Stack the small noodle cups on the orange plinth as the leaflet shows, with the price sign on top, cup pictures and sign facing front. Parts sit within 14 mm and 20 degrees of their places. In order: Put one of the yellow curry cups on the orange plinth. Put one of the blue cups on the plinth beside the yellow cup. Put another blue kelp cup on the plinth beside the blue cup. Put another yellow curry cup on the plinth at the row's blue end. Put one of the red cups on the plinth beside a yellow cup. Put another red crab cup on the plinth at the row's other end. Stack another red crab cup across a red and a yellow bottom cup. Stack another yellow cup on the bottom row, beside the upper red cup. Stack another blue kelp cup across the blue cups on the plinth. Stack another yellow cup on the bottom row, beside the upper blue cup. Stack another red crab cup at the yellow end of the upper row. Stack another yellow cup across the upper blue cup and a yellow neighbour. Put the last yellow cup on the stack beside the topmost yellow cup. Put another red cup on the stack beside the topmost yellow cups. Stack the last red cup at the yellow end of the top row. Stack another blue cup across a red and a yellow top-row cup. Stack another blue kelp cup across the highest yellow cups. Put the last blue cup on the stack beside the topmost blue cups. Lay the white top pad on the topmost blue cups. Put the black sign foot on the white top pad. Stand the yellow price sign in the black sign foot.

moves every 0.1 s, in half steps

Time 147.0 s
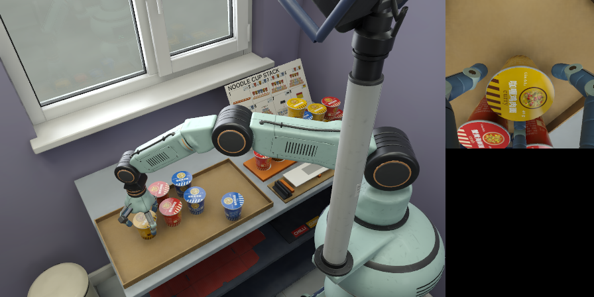C540 R422740436500600500439500580091t500446646i546526646m454527646e499637425

hold
hold
Rt500505500i495497500m504497500
hold
Rt500505500m504497500
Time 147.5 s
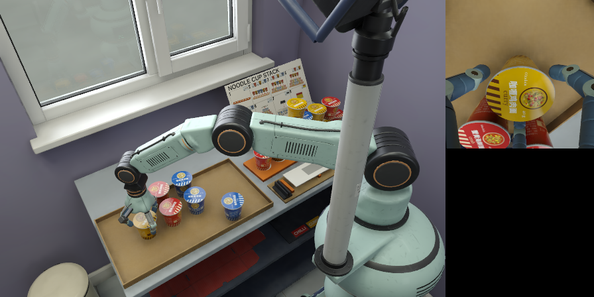C540 R422740436500600500439500580083t500450646i542524646m456525646e499637425

Rt500505500i496497500m505498500
Rt500505500i496497500m505498500
Rt500505500i496498500m505498500
Rt500505500i496498500m504497500
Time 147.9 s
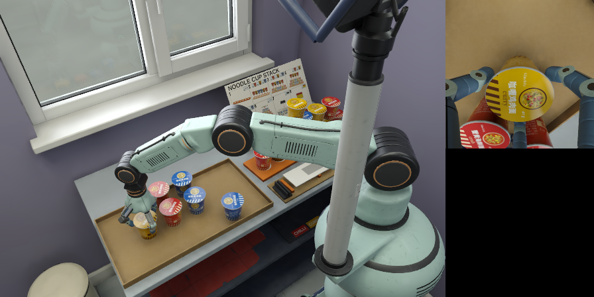C540 R422740436500600500439500580073t500456646i539522646m461523647e499637425

Rt500505500i496498500m504497500
Rt500501500i499500500m501499500
Rt500504499i494497499m506497499
Rt500508499i489494498m511494498
Rt500510498i486492497m514492497
R500494500t500510498
R500470500
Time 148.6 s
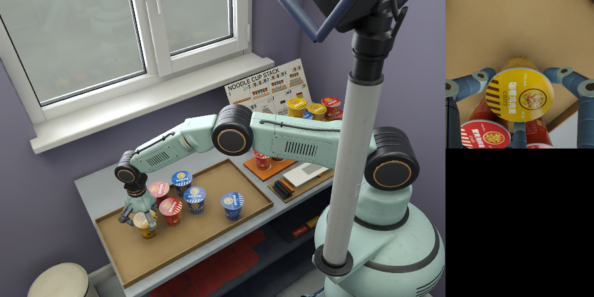C540 R423739436500600500439500580069t500458646i537521646m463521646e499637425

R500444500
R500424500i488492497
R503416500
R512424508
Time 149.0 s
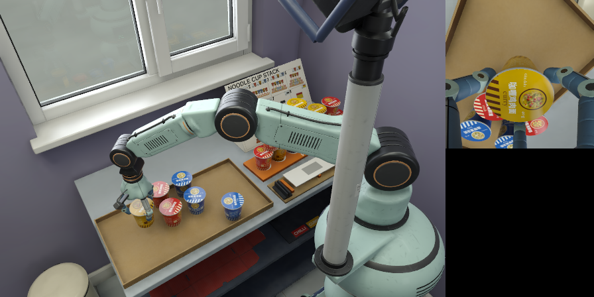C540 R422724436499600500439500580069t500458646i537521646m463521646e501625425

R526440520
R545450533500504500500
R561454545
R577460557500504497500
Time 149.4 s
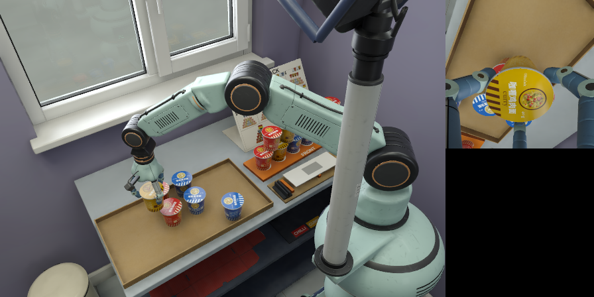C540 R434711445499600500441499581069t500458646i537521646m463521646e508609428

R587466562500506497500
R593466570499508498500
R597466571499508498500
R599468573500510497500
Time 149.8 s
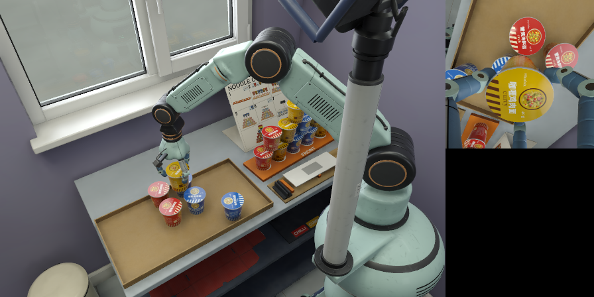C540 R455704460499600500446500584069t500458646i537521646m463521646e521593436

R599468573502510499500
R599468573502510499500
R600466574500510497500
R599466573500510497500
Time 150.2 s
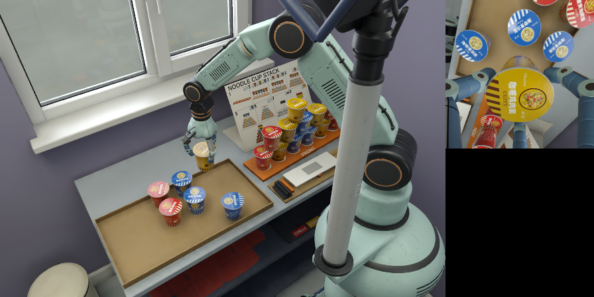C540 R477697476499600500453500588069t500458646i537521646m463521646e535581442

R600466574500512497500
R599468573500512497500
R600468574500512497500
R599466573502512499500
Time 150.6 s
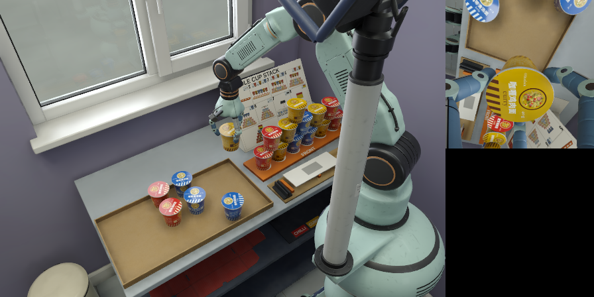C540 R499689493499600500461500592069t500458646i537521646m463521646e549574446

R597466571502512499500
R600466574500512497500
R600468574500512497500
R597468574502510499500
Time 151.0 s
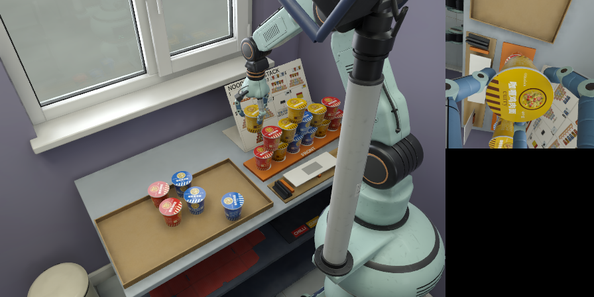C540 R521682509499600500469500595069t500458646i537521646m463521646e561570449

R597466574502510499500
R600470574500512497500
R601472576500512497500
R600478574502510499500
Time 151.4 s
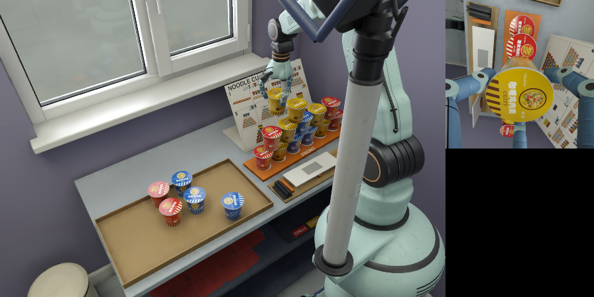C540 R543675525499600500477500597069t500458646i537521646m463521646e570570454

R601484576502508499500
R601490576500508497500
R599496573499508498500
R588502567502508499500
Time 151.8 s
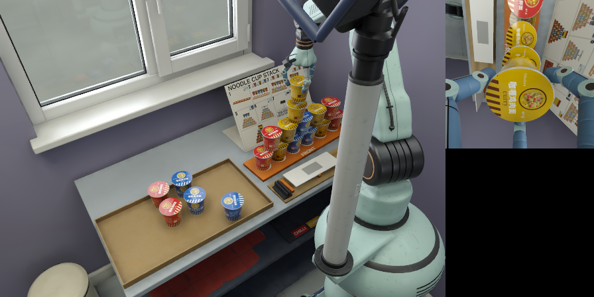C540 R565674541499600499483501599069t500458646i537521646m463521646e578574462

R577508557502506499500
R562518547502504499500
R550530539
R534544526502502499500
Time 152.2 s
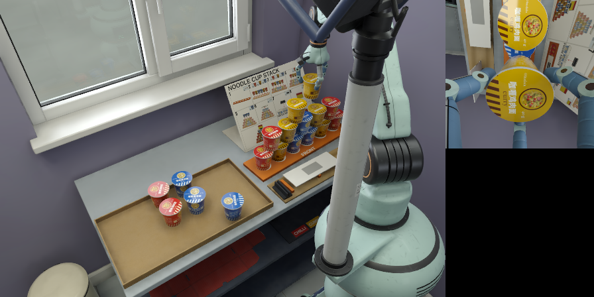C540 R578679551500600500486500599069t500458646i537521646m463521646e583580471

R518554514
R507554505
R500548500
R499528498
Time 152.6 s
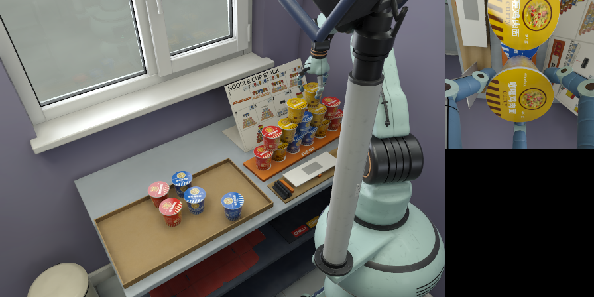C540 R579690552500600500487500599069t500458646i537521646m463521646e584585476

hold
hold
hold
R500500500
R500510500
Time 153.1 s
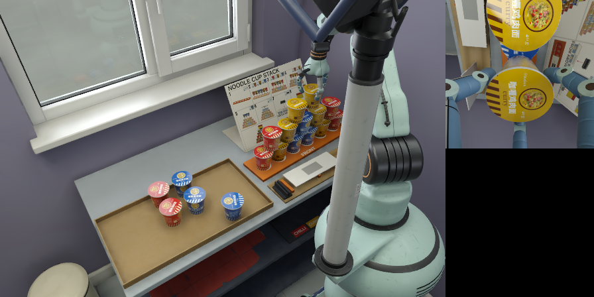C540 R579690552500600500487500599069t500458646i537521646m463521646e583585476

R500530500
R498538501
R498532501
R500522500
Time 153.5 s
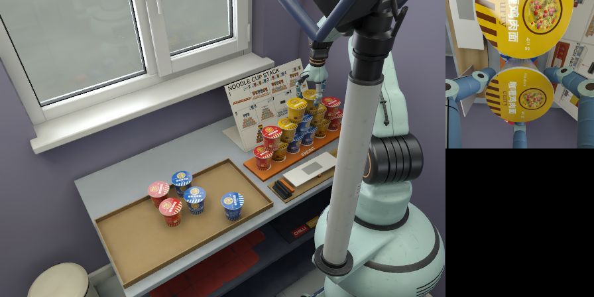C540 R579698552500600500487500599069t500458646i537521646m463521646e583588479

R502514499
R502508499
R500502500
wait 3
Rt500507499i491495498m510495498
R500502500t500502500i497498500m503498500
Rt500499500i501500500m499501500
Rt500497500i503502500m497502500
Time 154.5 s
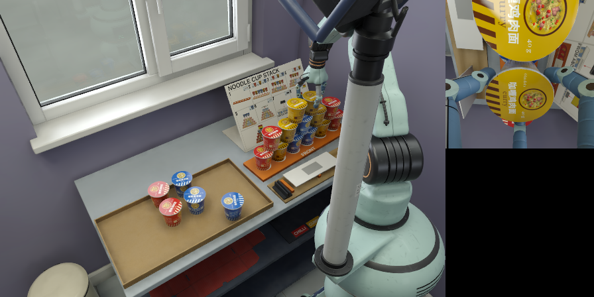C540 R579699552500600500487500599071t500457646i538521646m462522647e583589479

Rt500495500i504502500m496502500
Rt500489500i509506500m491505500
Rt500491500i507505500m493504500
Rt500495500i505503500
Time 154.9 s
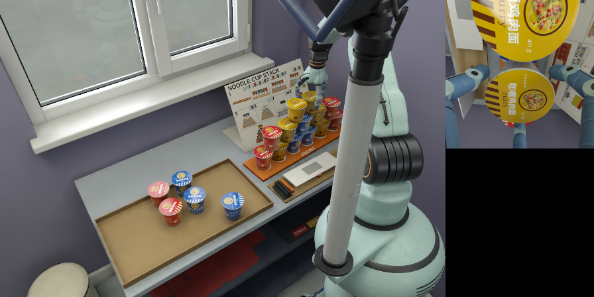C540 R579699552500600500487500599088t500447647i545526646m455526647e583589479

hold
hold
R500496500
R499476498
R493454495
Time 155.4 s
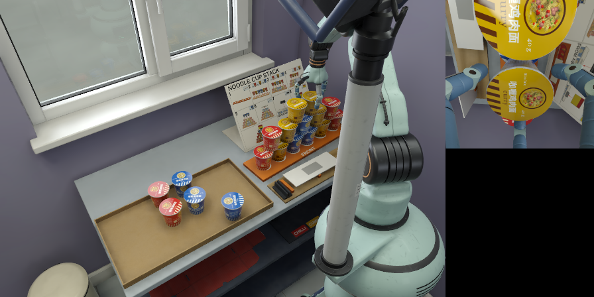C540 R579697552500600500487500599090t500447646i546526646m454527647e583588478

R475452487500498500500
R459460478500496500500
R441470469500492500500
R425482460498490501500
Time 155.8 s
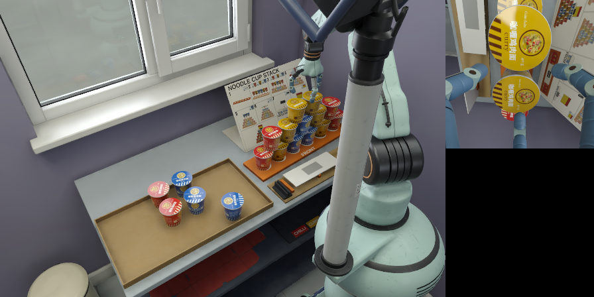C540 R570688547500600501483499599090t500447646i546526646m454527647e580582472

R410492452498488501500
R396498445500484500500
R388504439500480500500
R386508437498478501500
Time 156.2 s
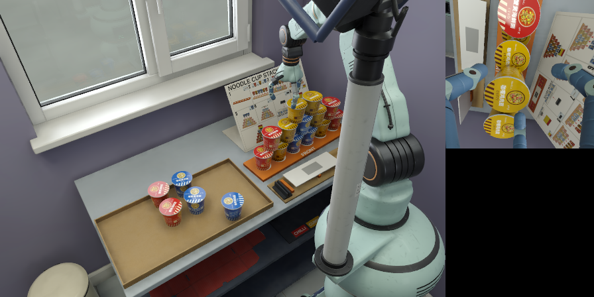C540 R548687535500600501471499596090t500447646i546526646m454527647e570577465

R388514439498478501500
R389522440498478501500
R389532440498476501500
R390536442498476501500
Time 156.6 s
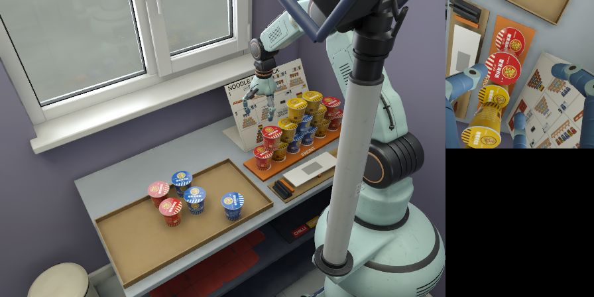C540 R524692522500600500455500589090t500447646i546526646m454527647e559578461

R392538441498476501500
R393540442501476502500
R393542442501474502500
R392542441498474501500
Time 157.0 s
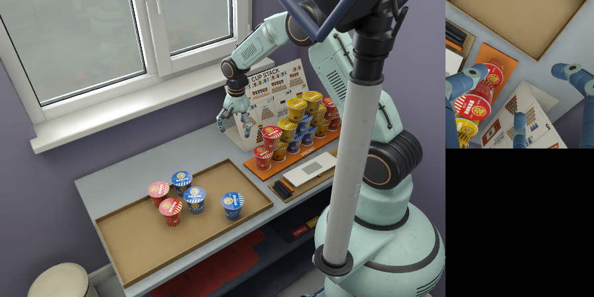C540 R500701509501600501439500579090t500447646i546526646m454527647e546584458

R390542442498476501500
R392540443500476503500
R390540442500476503500
R393540442500478503500
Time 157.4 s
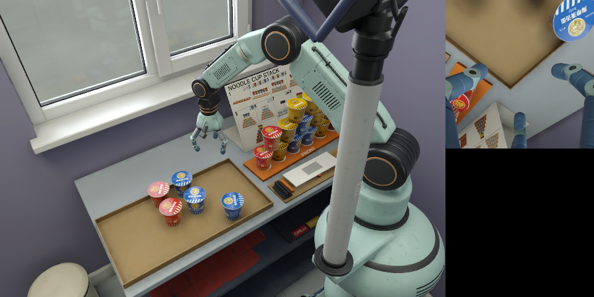C540 R476710496501600500425500567090t500447646i546526646m454527647e531594455

R392542441498478501500
R392542441500480500500
R392542443501482502500
R393542445500482503500
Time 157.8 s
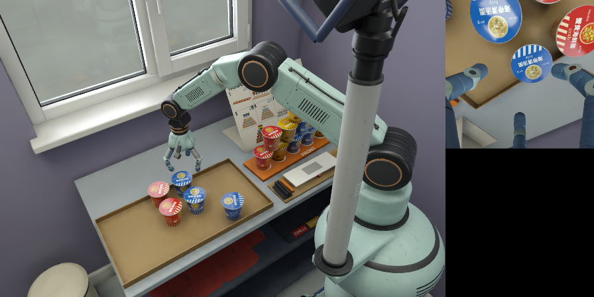C540 R452719482501600500416501554090t500447646i546526646m454527647e516609449

R400538447500486503500
R410534452500488503500
R430526463500492503500
R453520474501496502500
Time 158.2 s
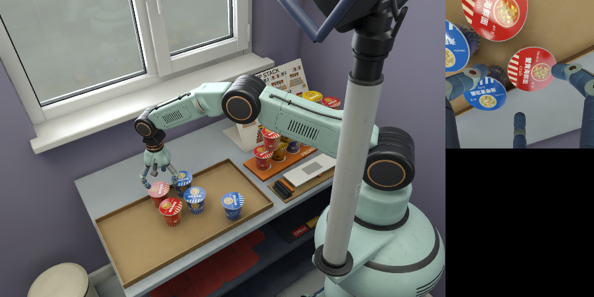C540 R432727472501600500411501546090t500447646i546526646m454527647e506628443

R477510489
hold
hold
hold
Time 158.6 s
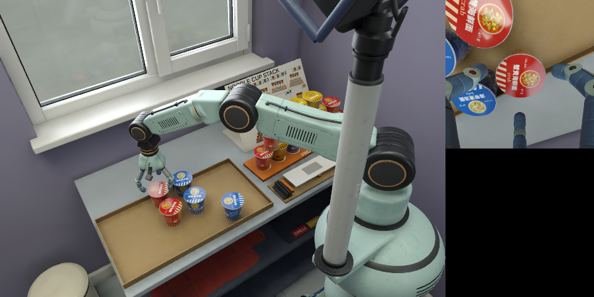C540 R429728470500600500411500545090t500447646i546526646m454527647e505632442

hold
R498520501500496500500
R498540501500492500500
R500546500
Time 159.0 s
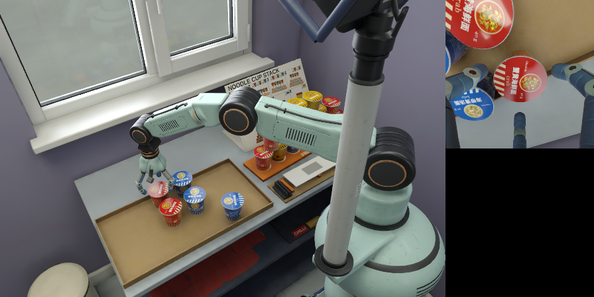C540 R429732470500600500410500543090t500447646i546526646m454527647e504635442

R500540500
R500532500
R500522500
R500514500
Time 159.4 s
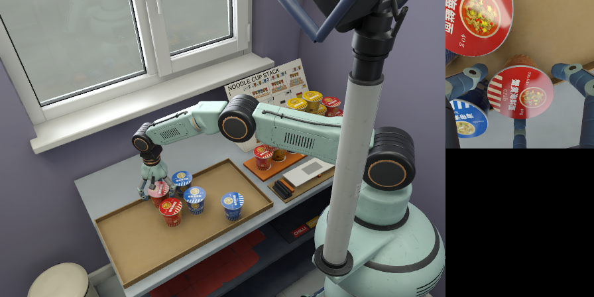C540 R429739470500600500409500542090t500447646i546526646m454527647e503641443

hold
hold
hold
Rt500505500i495498500m504497500
hold
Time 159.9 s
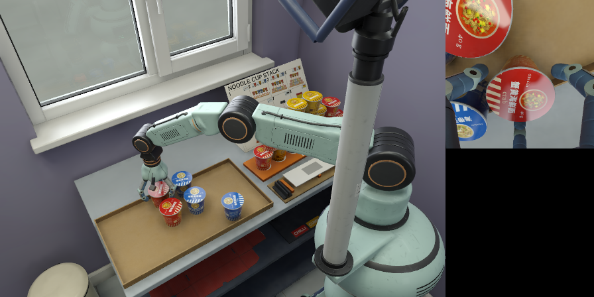C540 R429740470500600500409500542087t500449647i544526646m455526647e503641443

Rt500505500i495497500m504497500
Rt500505500i496497500m504498500
Rt500505500i496497500m505498500
Rt500505500i496498500
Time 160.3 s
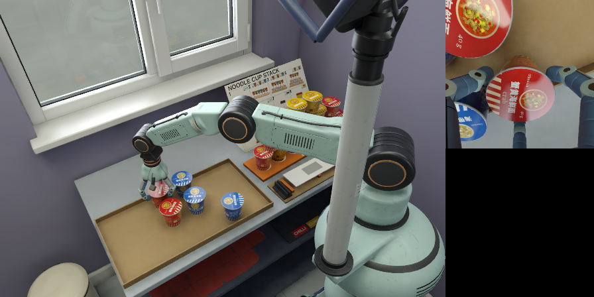C540 R429740470500600500409500542075t500455647i539523646m460523647e503641443

Rt500505500i496498500m504498500
Rt500505500i496498500m504497500
Rt500499500i500500501m504497500
Rt500503499i496497499m504497499
Rt500507498i490494498m509495498
Rt500512498i485492497m513493497
R500484500i487493497
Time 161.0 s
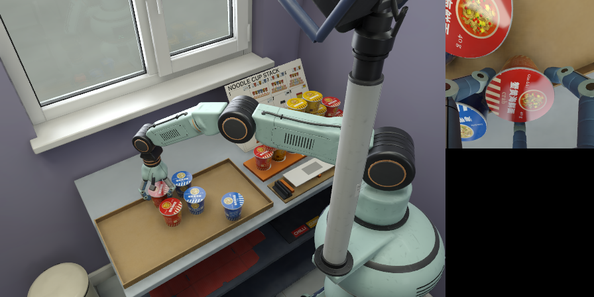C540 R429740470500600500409500542069t500458646i537521646m463521646e503641443

R500456500
R500432500i488492497
R500418500
R505420503
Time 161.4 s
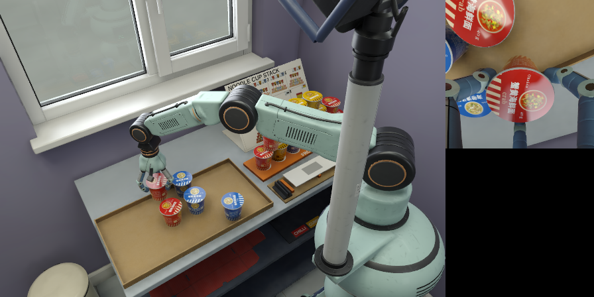C540 R429727470500600501409499542068t500459646i537521646m463522646e505631442

R518432508
R531444518499502498500
R548452527499504498500
R566456538500506500500
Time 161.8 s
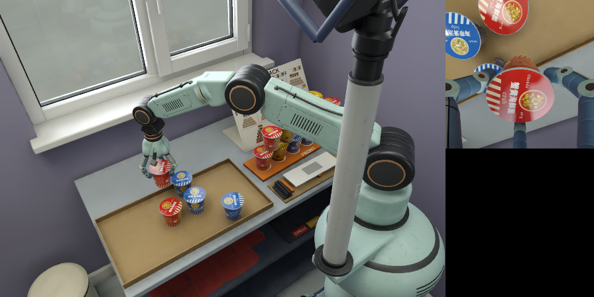C540 R436714474500600500410500544068t500458646i537521646m463522646e510617444

R585458548500508500500
R599460555499512498500
R604460558499514498500
R605460559499514498500
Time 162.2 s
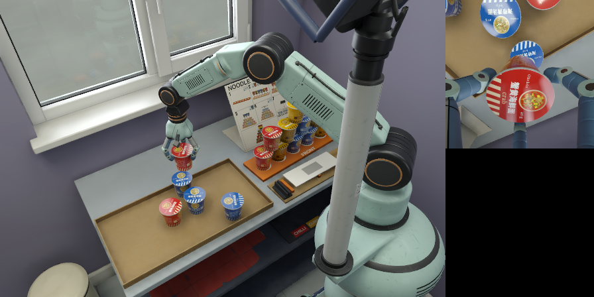C540 R456705486499600500414499551068t500458646i537521646m463522646e523599449

R607460561500516497500
R607462561500516497500
R605462559499516498500
R607462561500518500500
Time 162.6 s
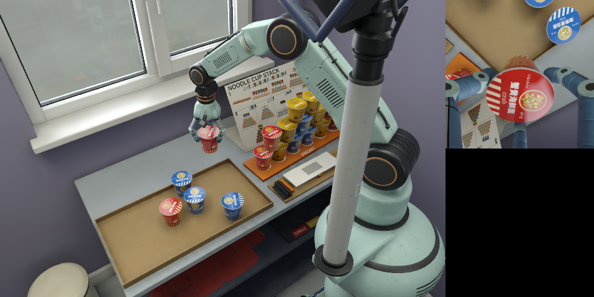C540 R477697497499600500420500560068t500458646i537521646m463522646e538586453

R605462559502520499500
R608462559500520497500
R605462559500520497500
R607460561500520497500
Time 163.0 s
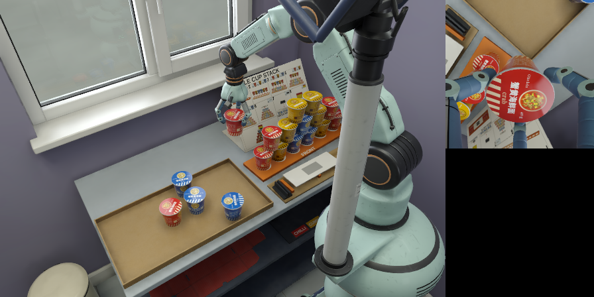C540 R503688512499600500431499572068t500458646i537521646m463522646e551578456

R607460561500520497500
R605462559499520498500
R605464559500518500500
R605466559502518499500
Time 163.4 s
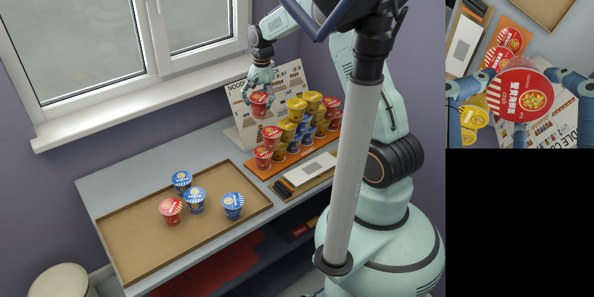C540 R527679525499600500442500582068t500458646i537521646m463522646e563575458

R607470561500520497500
R608476562500520497500
R609484564502518499500
R611490562502518499500
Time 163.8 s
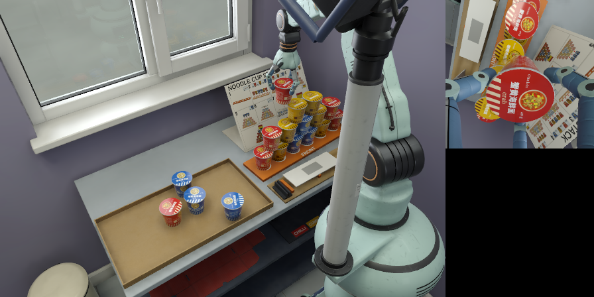C540 R551674539499600500455500589068t500458646i537521646m463522646e573575463

R611496562499518498500
R608498562499516498500
R608500559502514499500
R601502555502512499500
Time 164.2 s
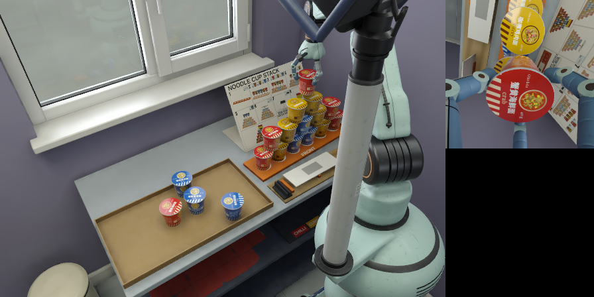C540 R575673553499600499466500594068t500458646i537521646m463522646e582581472

R589506550502510499500
R572514543502508499500
R563524535502506499500
R545536524502504499500
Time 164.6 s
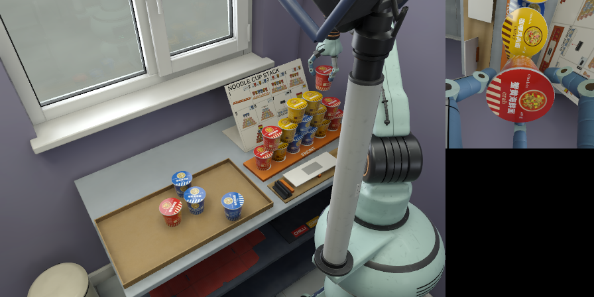C540 R593676563499600500472500596068t500458646i537521646m463522646e590588480

R527550516
R512556508
R504554502
R500538500
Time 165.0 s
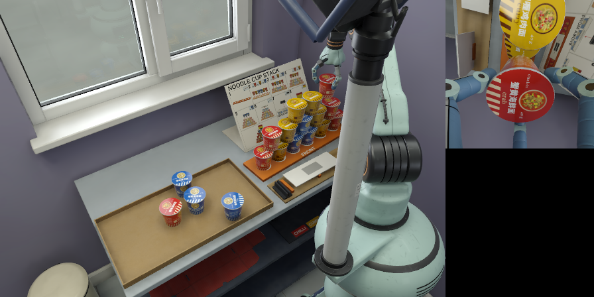C540 R596688565500600500473500596068t500458646i537521646m463522646e592594484

R499516498
hold
hold
R500500500
